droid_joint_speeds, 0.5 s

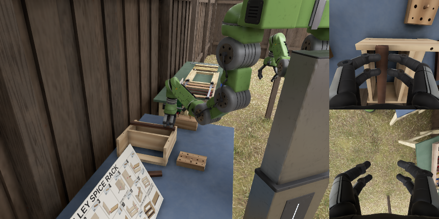R joints 27 27 52 37 120 149 56, 576 -447 344, 6 -1 -100, 80 59 4, 60, tips 19 -38 146, 18 38 147, -18 38 146, -18 -38 147. L joints 10 -3 36 69 44 -132 3, 484 287 132, -5 7 -100, -83 55 8, 13, tips 19 15 130, 18 -14 130, -18 -14 131, -18 14 130. Torso joints 833. Base. Camera -579 695 790, 85 -30 -43, -32 -95 3

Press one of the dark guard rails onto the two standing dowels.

[0.00, 0.00, 0.00, 0.00, 0.00, 0.00, 0.00, 0.52, 0.000, 0.000, 0.000, 0.000, 0.000, 0.000, 0.000, 0.000, 0.000, 0.000, 0.000, 0.000, -0.02, -0.04, 0.02, 0.00, 0.04, -0.02, 0.05, 0.90, 0.000, -0.003, 0.000, 0.000, 0.002, 0.000, 0.000, 0.003, 0.000, 0.000, -0.003, 0.000, 0.000, 0.000, 0.000, 0.000]
